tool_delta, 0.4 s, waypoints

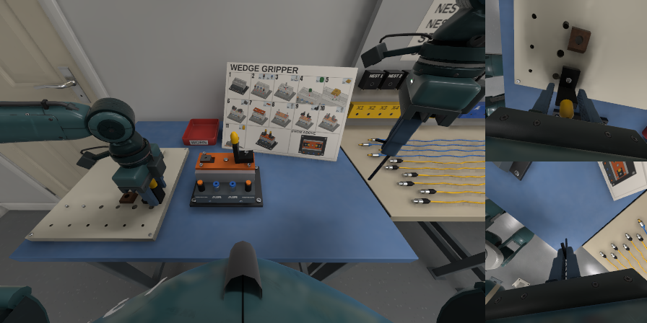R 266 178 230, 5 100 -2, 55 0 84, 4. L -222 347 253, 0 100 1, 0 -1 100, 45. Base. Head 0 43. Camera 1245, 0 68 73, 100 0 0

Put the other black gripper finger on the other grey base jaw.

R500500500500500500496 L500500500500500500455 B500500500
